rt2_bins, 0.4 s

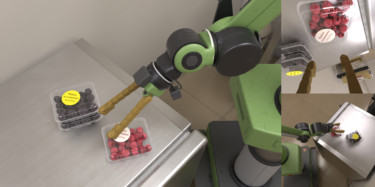R 149 -592 105, 29 -69 -66, 93 35 4, 60. Camera 517 -509 715, -60 -1 -80, 0 100 -1

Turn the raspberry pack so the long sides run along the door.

0 140 122 121 122 133 125 97
